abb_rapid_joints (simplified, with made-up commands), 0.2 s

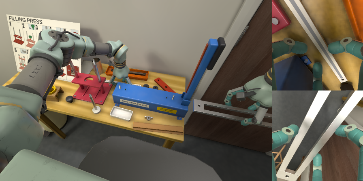R joints 101 53 -97 116 -118 107 -155, 442 -258 1070, 0 0 -100, 100 5 0, 68, tips 0 -44 147, 36 20 146, -36 20 146. L joints 87 29 -120 63 -96 71 18, 602 263 872, 0 0 -100, 99 10 0, 39, tips 0 27 133, 24 -14 133, -24 -14 132. Torso joints 445. Base. Head 17 50. Camera 101 22 1476, 61 19 -77, 29 -96 0
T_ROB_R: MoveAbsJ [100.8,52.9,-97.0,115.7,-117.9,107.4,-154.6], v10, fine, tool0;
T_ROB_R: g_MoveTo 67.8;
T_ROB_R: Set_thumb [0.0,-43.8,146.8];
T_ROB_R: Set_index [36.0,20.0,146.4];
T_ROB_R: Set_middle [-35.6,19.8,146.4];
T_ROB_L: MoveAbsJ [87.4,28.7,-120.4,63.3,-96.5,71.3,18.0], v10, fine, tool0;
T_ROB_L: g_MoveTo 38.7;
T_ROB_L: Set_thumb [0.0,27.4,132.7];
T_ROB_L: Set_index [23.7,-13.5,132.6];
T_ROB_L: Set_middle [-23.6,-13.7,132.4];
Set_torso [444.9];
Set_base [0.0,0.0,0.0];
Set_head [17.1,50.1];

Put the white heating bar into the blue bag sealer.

T_ROB_R: MoveAbsJ [100.9,52.9,-97.0,115.7,-117.9,107.5,-154.7], v10, fine, tool0;
T_ROB_R: g_MoveTo 52.4;
T_ROB_R: Set_thumb [0.0,-34.5,144.3];
T_ROB_R: Set_index [29.9,13.0,145.1];
T_ROB_R: Set_middle [-30.0,12.8,145.1];
T_ROB_L: MoveAbsJ [87.2,28.4,-120.4,63.1,-96.5,71.1,18.2], v10, fine, tool0;
T_ROB_L: g_MoveTo 38.4;
T_ROB_L: Set_index [23.8,-13.6,132.6];
T_ROB_L: Set_middle [-23.5,-13.2,132.2];
Set_head [17.0,50.0];
